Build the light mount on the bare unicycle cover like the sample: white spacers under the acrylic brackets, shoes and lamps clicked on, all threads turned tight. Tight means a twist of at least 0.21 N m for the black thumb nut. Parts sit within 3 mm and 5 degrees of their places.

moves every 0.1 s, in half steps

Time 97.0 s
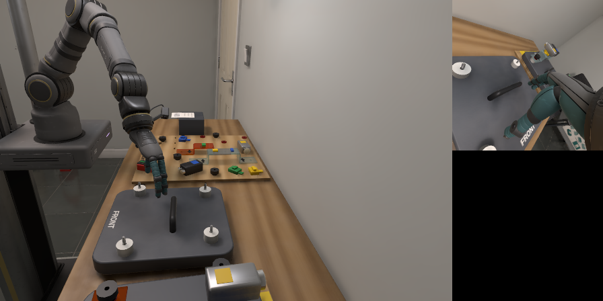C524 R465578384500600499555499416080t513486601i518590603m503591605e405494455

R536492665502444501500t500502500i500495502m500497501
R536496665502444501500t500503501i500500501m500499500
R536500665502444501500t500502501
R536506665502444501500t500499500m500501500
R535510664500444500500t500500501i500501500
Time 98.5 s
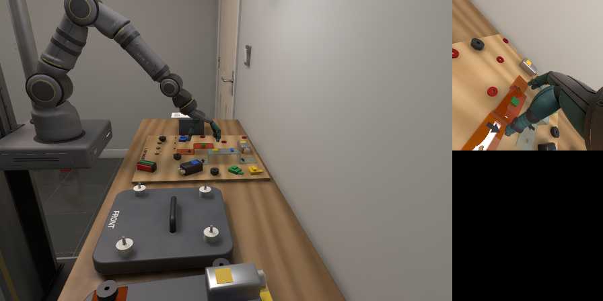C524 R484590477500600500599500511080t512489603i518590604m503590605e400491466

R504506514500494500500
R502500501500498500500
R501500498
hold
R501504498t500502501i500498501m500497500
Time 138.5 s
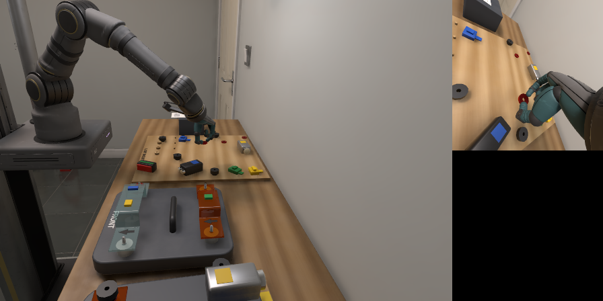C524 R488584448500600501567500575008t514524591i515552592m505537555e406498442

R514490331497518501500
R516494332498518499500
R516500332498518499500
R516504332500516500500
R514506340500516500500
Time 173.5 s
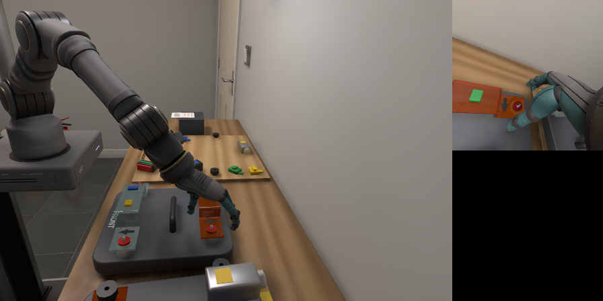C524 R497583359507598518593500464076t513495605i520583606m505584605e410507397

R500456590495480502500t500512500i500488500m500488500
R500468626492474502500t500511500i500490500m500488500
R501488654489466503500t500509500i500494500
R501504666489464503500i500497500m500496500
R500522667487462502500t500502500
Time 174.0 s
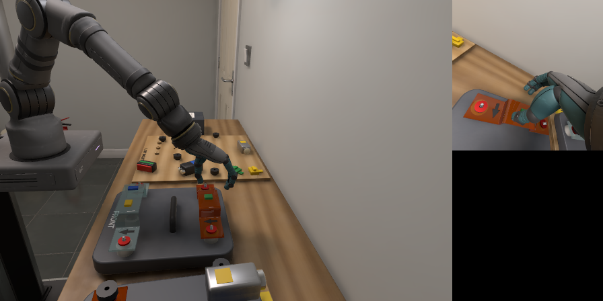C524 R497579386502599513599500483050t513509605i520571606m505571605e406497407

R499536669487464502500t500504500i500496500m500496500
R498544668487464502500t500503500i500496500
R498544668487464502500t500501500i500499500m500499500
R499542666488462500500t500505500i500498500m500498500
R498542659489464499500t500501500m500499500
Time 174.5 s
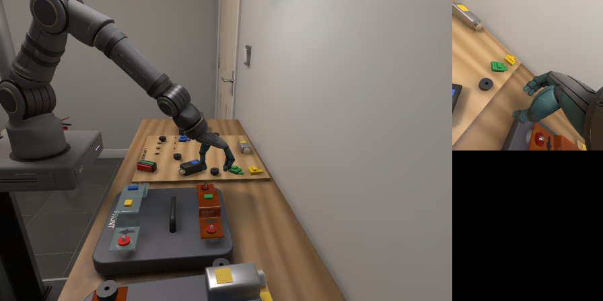C524 R497587417499600504600500507044t513512605i520568606m505568605e407495418

R498544632492470498500t500503500i500498500m500498500
R498542598494480499500t500499500m500499500
R499530555497488501500
hold
R502504505500498500500
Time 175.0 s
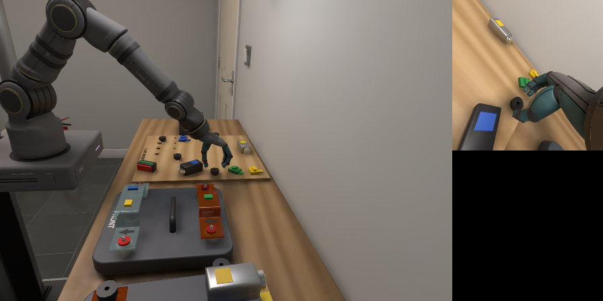C524 R496595436499600500598501522041t513513605i520567606m505566605e412497424

hold
hold
hold
R501512498t500505500i500495500m500495500
R499524497501502498500
R499530497i500494500m500495500
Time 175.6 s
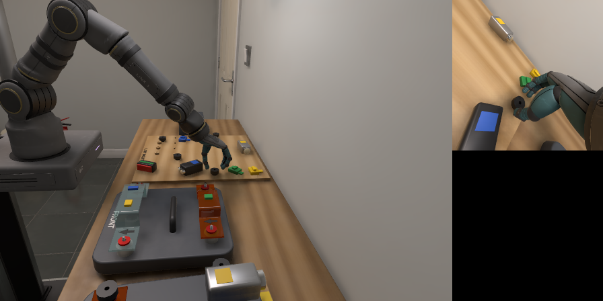C524 R496597436500600500598500522034t513516605i520563606m505562605e412498423

R501524498t500504500i500494500m500495500
R501516498t500504500i500494500m500495500
R500510500t500504500i500494500m500495500
Rt500505500i500494500m500495500
Rt500505500i500494500m500495500
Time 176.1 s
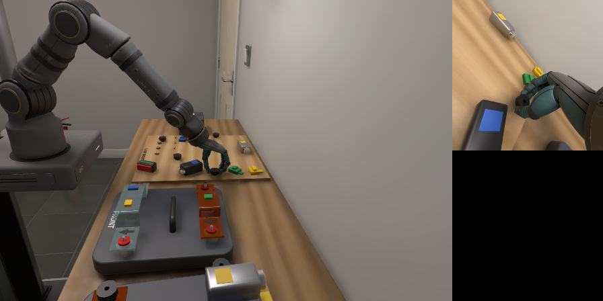C524 R496600436501600500598499521022t513520605i520555606m505555605e414500421

Rt500501500i500498500m500499500
Rt500506499i499497499m500498499
Rt501511497i499495498m500497498
Rt501514496i499494498m500495498
R501494498
R500484496502498501500t501513497i499492498m500493498
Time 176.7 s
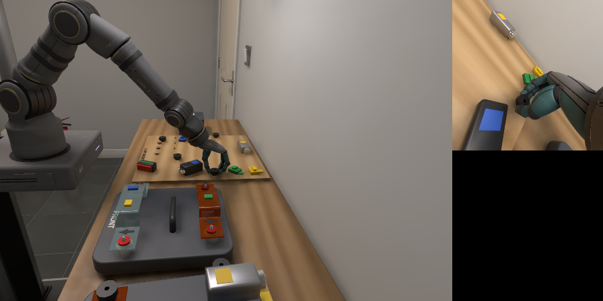C524 R496600436500600500598500521020t513522604i520554606m506555605e414500421

R498460478502482501500
R494440453499460502500e470488440
R491428410499422502500e467504399
R486426373500390500500e479532383
R483430346503368499500
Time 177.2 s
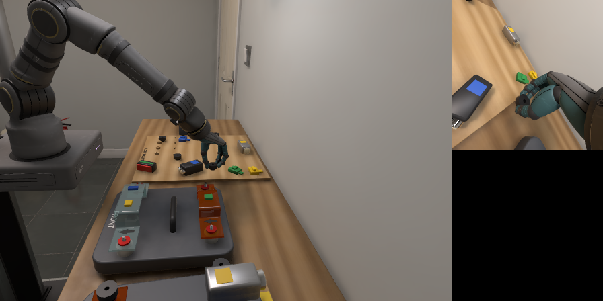C524 R495591428499600499589501546020t513521605i520553606m506554605e409499408

R481436338503364499500
R480458360501384498500
R482478393500412500500
R489494439499448502500
hold
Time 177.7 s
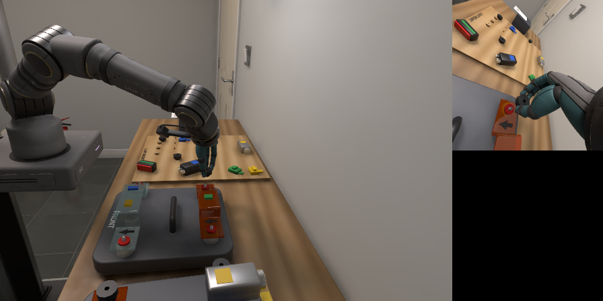C524 R492580400501600500527500596020t513521605i520553606m506554605e415516394

hold
R498500499
hold
hold
R501514503
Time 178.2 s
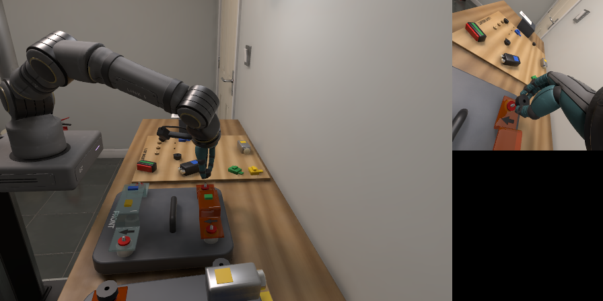C524 R491580398500600500521501598020t513521605i520553606m506554605e416518394

R501526503
R501534503
R499530502
R499524502
R499518502
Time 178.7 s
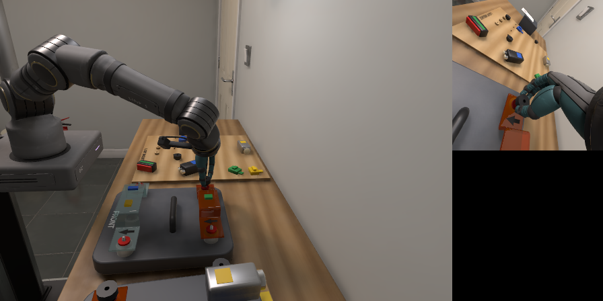C524 R491586398500600500521501598020t513521605i520553606m506554605e417519393

R500510500
Rt502514496i499494498m499494498
hold
hold
R502502501500538500500
R502502501500578500500
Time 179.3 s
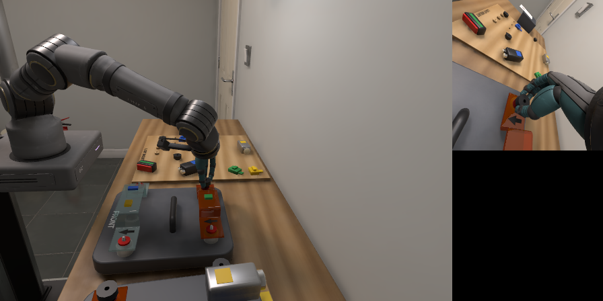C524 R491587398500600500529501596020t513521604i521553605m505554605e416519393

R502500501500610500500
R503500499500620500500
R503502499500622500500
R501502498501616498500
R501500498501584498500
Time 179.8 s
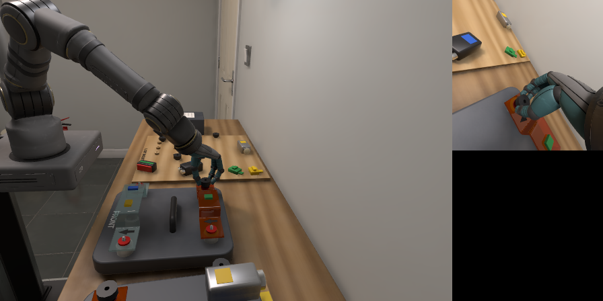C524 R492587398500600500591500542019t513521604i521552605m505554605e405501399

hold
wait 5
R502502501
R502504501
hold
hold
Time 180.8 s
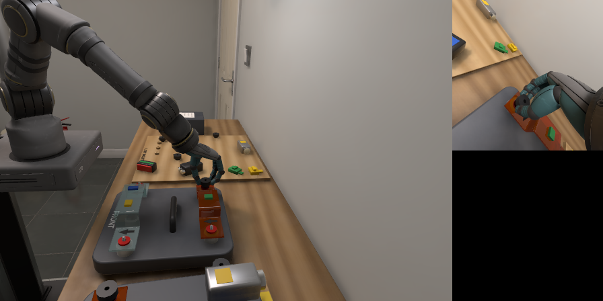C524 R492587398500600500595500531019t513521604i521553605m505554605e404498402

R511502529t501510498i499496499m500496499
R513502551t500504500i500499500m500499500
R485502544t501500500i500501500m500501500
R454502513t501501499i501504500m500503500
R461500471t500497499i500507500m500506500
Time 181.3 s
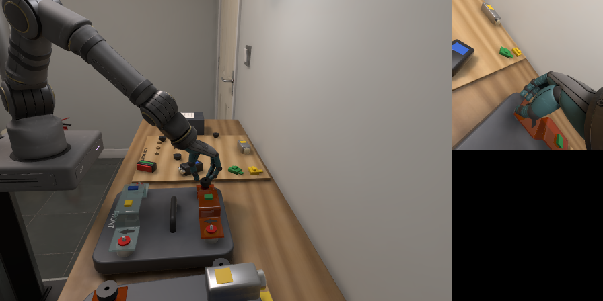C524 R488588403500600500595500531021t513520604i521553605m505555605e402497404

R495500447t500495500i500509500m500507500
R517500432t500497501m500505500
R520502419
R535500449m499497499
R557500484i498496500
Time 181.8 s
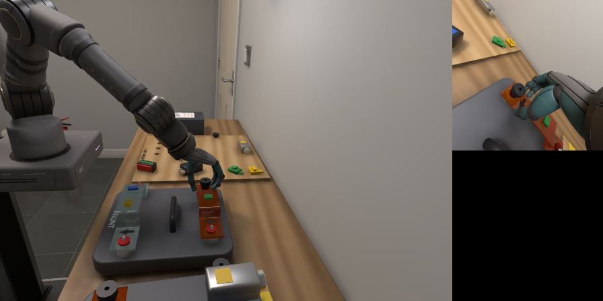C524 R492588391500600501595500531034t513517605i521564605m505562605e403500399

R542500528i498495500m500499500
R506500551i499499500
R483500568t500500499
R482498573
R465500551500500500500
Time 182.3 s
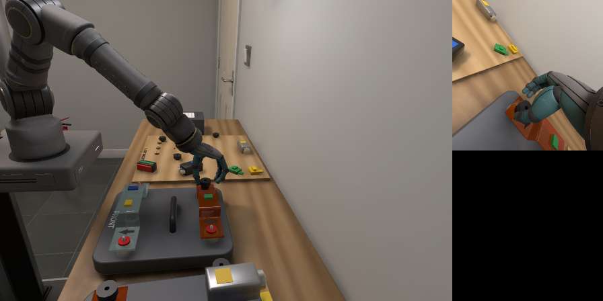C524 R493588402500600500595500531037t510512604i520562605m505562605e405499403

R444500514t506507500
R459500470t502504500
R495500447t500501500
R517500432
R518502423
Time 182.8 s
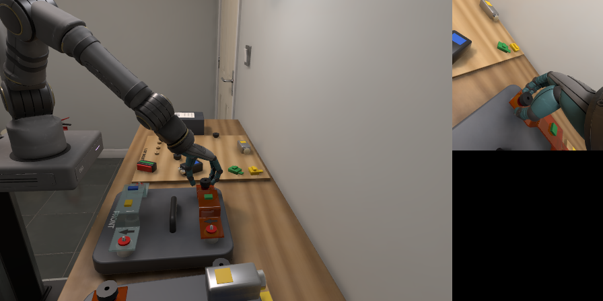C524 R490588396500600500595500531035t513517604i520564606m506565606e402498401

R535500449m499495499
R558500487m500498499
R542500528i500495500
R505500553i500499500
R483500568
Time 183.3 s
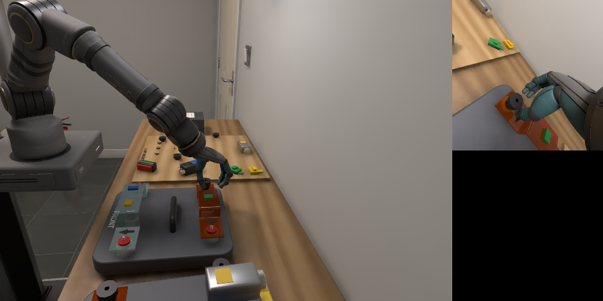C524 R495588396500600500595500531032t509516604i520561605m505561605e406501401

R482498573
R465500551t505503501
R445500513t506507500
R459500470t503504500
R495500447t500501500
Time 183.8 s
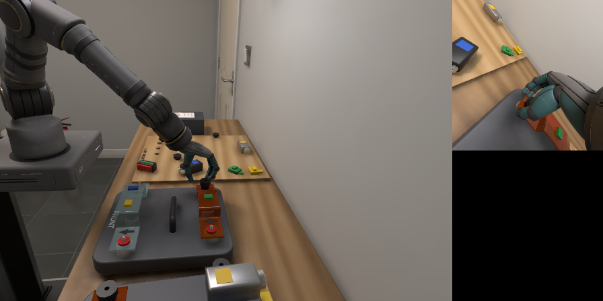C524 R487588401500600500595500531032t514518605i520562605m506563605e400496403

R517500432
R518502423m499497500
R535500449
R558500487
R542500528i499495500
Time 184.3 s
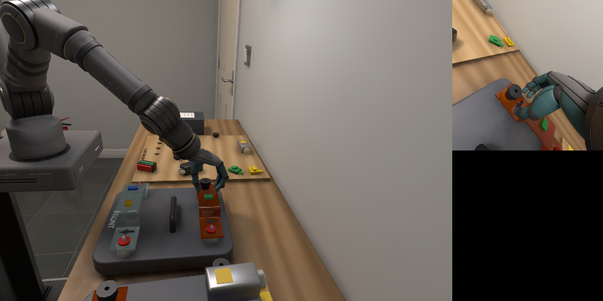C524 R495588392500600501595500531032t513517605i520562605m505561605e405501399

R505500553i500499500
R484500566
R482498573
R465500551t505502500
R444500514t507507500
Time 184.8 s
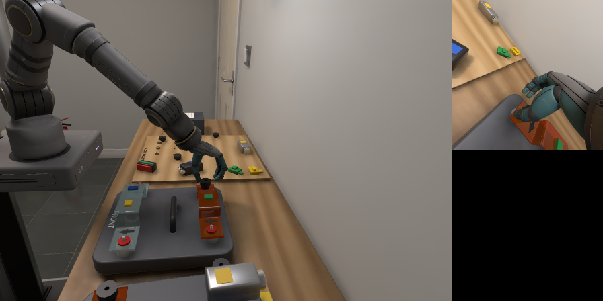C524 R492588404500600500595500531034t512515605i520562605m505561605e404498403

R459500470t503504499
R497500448t500501500
R516500434
R518502423
R534500448
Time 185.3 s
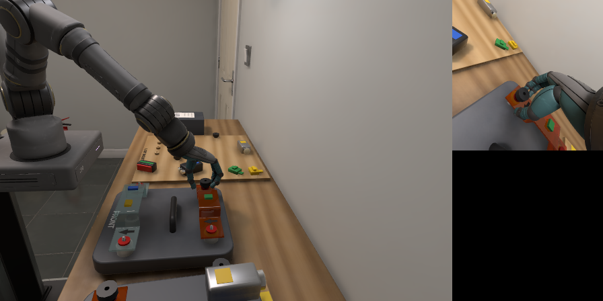C524 R490588393500600500595500531035t513517605i521567606m505562605e402499399

R558500487
R542500528i499495500
R505500553i500499500
R484500566
R482498573
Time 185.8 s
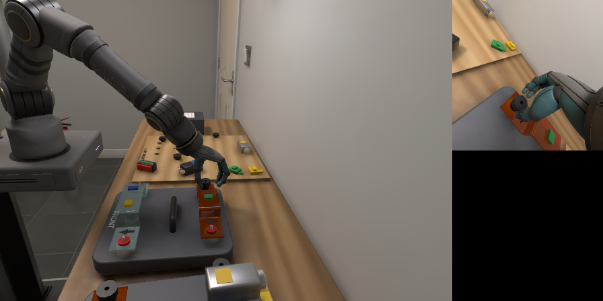C524 R494588399500600500595500531036t508513605i520561606m505561605e405500401

R465500551t505502500
R444500514t506507500
R465502472
R507502456t500501500
R533502466
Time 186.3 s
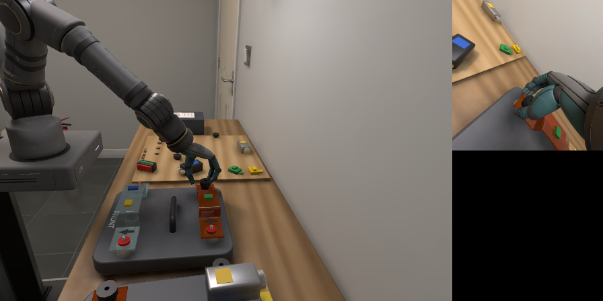C524 R489588400500600500595500531032t513518605i520562606m506563606e401497401

R526502478
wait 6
R500498500
hold
hold
R511496529
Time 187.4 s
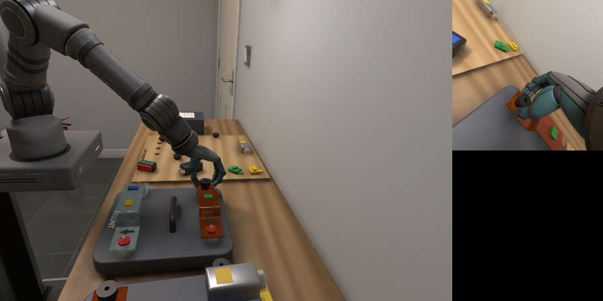C524 R491588398500600500595500531032t513517605i520562606m505561605e403499401

R515494552
R485494544
R449496508
R460500469
R497500448
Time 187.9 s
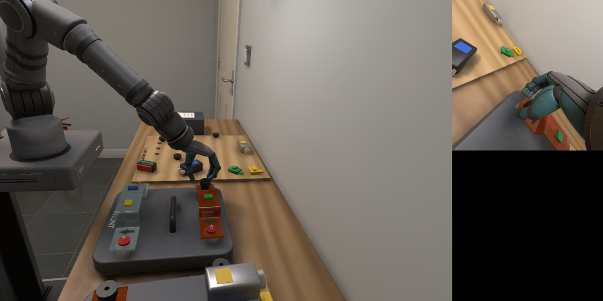C524 R487588402500600500595500531032t513517605i520562606m505562605e400496402

R519502433
R518502423
R534500448
R556500486
R536502525i499495499
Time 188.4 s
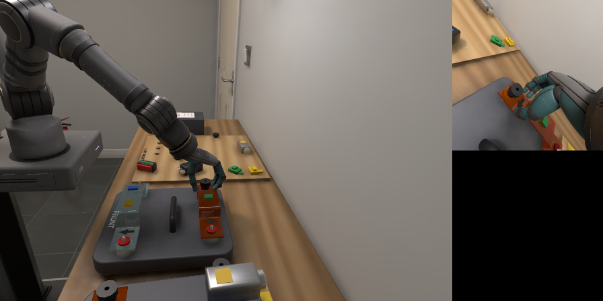C524 R493588391500600501595500531033t513517605i520563606m505561605e404501398

R493504544i499499500
R468502537
hold
hold
hold
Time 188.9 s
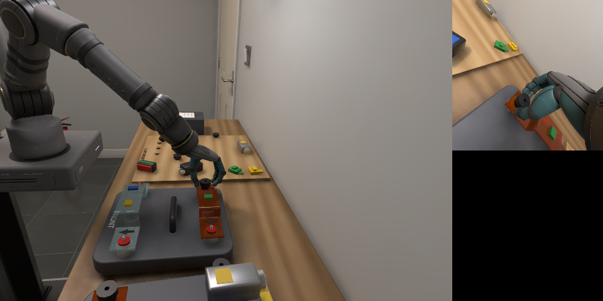C524 R492588398500600500595500531032t512517605i519562606m505561605e403499400

hold
hold
R510498531
R514496553
R482496545
R448498510
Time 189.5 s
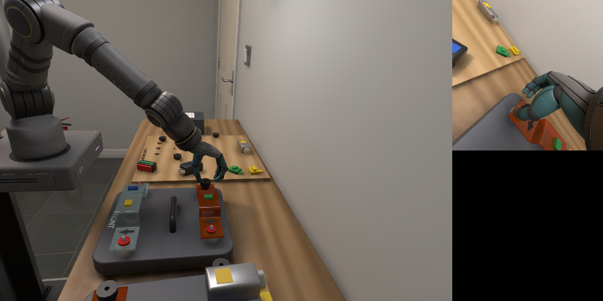C524 R493588404500600500595500531033t512516605i519562606m505561605e404498403

R464500471
R507502456
R534502464
hold
hold
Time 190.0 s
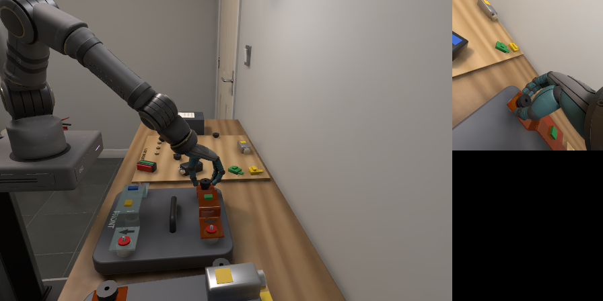C524 R491588398500600500595500531032t512517605i519562606m505562605e403499400

hold
hold
R501500498500494500500m500501500
R500500500500484500500
R500500500500450500500e512524475
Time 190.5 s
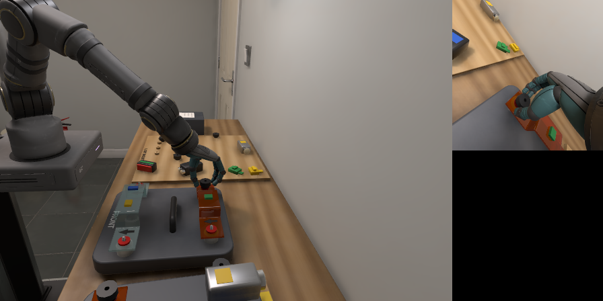C524 R491588398500600500593500536032t512517605i519562606m505562605e403499400

R500500500500416500500
R501498498500390500500
R501500498500380500500
R501500498500378500500
R500500500500384500500
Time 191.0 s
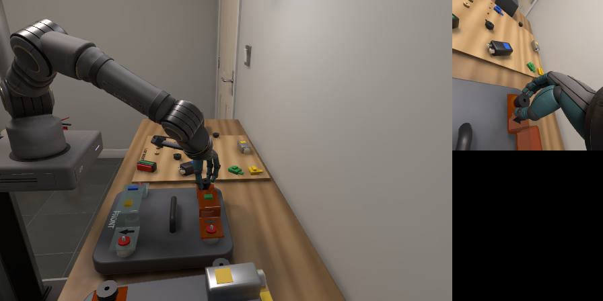C524 R492588398500600500541500591033t512517605i519562606m505562605e411513392

R498500499500418500500
R498500499500456500500
hold
hold
hold
R499498502499504502500t500504500i501496500m500497500
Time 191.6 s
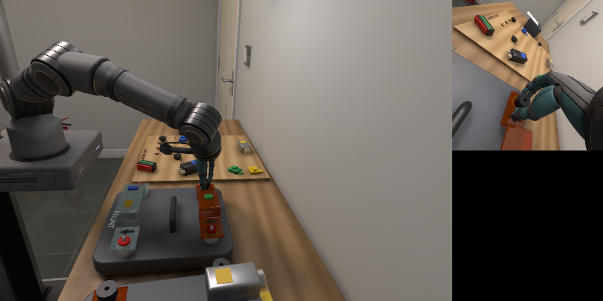C524 R491588397500600500515500599033t512517605i519562606m505562605e418522393

R499498502499506502500t500506500i501494500m500495500
R499498502500506500500t500506500i500494500m500495500
Rt500506500i500494500m500495500
Rt500500499i500498500m500495500
R500500500500508500500t500502499i500498499m500499499
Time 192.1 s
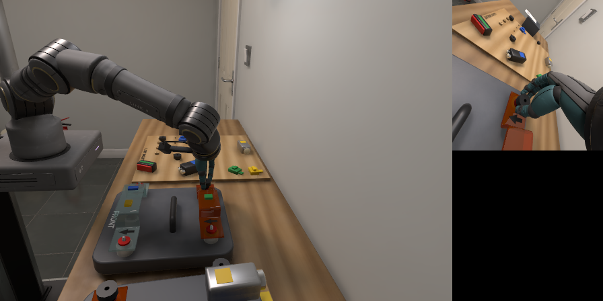C524 R491588398500600500518500598023t512521605i520556606m505557606e417521393

R500500500500548500500t502516495i499492497m500494497
R502500501500594500500t503530489i498485495m499488495
R501498503500632500500t505538482i497481493m499484493
R501498503500646500500t505536483
R501500503500650500500t507536482
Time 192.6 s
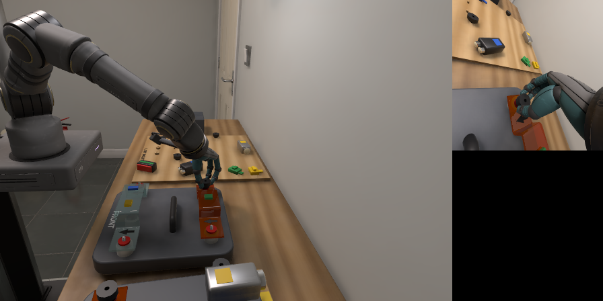C524 R491588398499600500572501570018t510523604i521553605m505554604e407506394

R501500503500648500500
R499500502500632500500
R501500503500612500500
R502502501500596500500e524478626
R502502501500590500500i496481492
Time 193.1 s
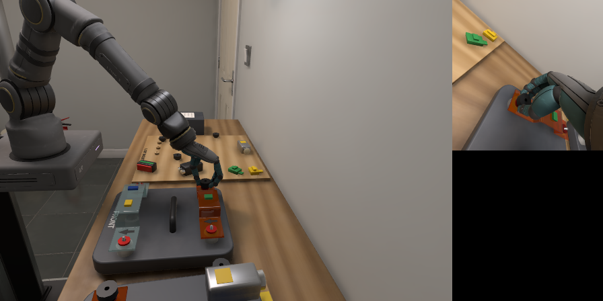C524 R491588398499600501599501486017t510524604i521554605m504555604e406494416

R503502502498588499500e533510642
R503500502497588501500
R502502501497594501500
R503500499496612503500e542578650
R504500500496630503500
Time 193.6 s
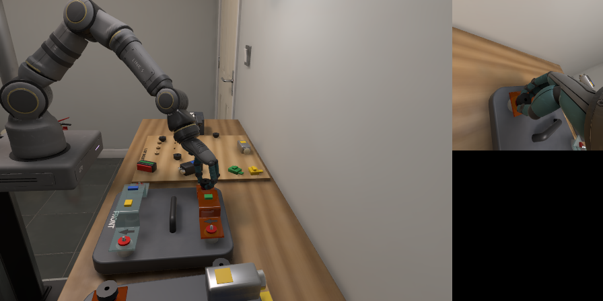C524 R491588398500600502569502428018t511524604i520555605m504554604e412500444

R505498498496644503500
R504498500495642502500
R503498499496624500500
R503500499496602503500t509535482i497480492
R501500498499586502500
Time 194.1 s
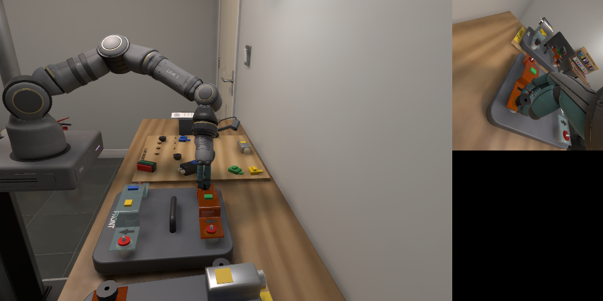C524 R492588398501600501483501401018t510524604i521554605m504554604e424521455

R501498498499580502500
R501498498499580502500
R501498498499580502500
R502498497501580503500
R501498498501572503500t512535482
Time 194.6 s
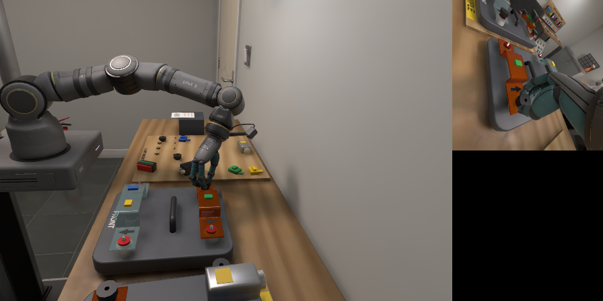C524 R492588398501600500432501427017t508524604i522553605m505555605e432533441

R499498497501550503500
R498498499t514535482m500483492
hold
hold
Rt515535482i494480492
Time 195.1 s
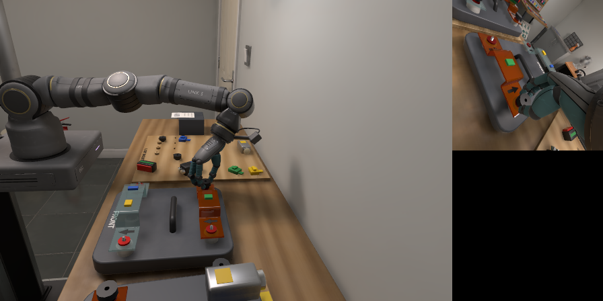C524 R492588398500600500418500443017t508524604i523553605m506555605e435540429

Rt515533484i494481492m498485493
R500498500500494500500t507516495i498491497m499493497
R499498502500490500500t499500500i504498500m501500500
R500498504500488500500i504500499m501501500
Rt499499499i502501499m501502500
